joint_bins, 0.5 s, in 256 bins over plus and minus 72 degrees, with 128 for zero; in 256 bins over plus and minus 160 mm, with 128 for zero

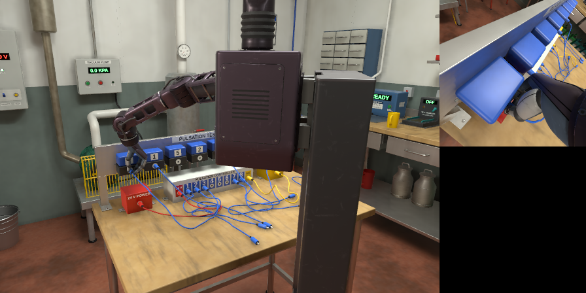R joints 81 37 -116 47 -87 71 -35, 568 -366 983, 32 22 -92, -59 -71 -37, 7, tips 11 28 104, 16 48 106, 3 48 106, -11 43 103, -23 41 92. Torso joints 837. Base. Camera -53 643 1414, 25 -93 -28, -96 -26 0

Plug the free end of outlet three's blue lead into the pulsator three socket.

133 135 125 151 123 128 143 0 128 128 128 128 128 128 128 128 128 128 128 128 128 128 128 128 128 128 128
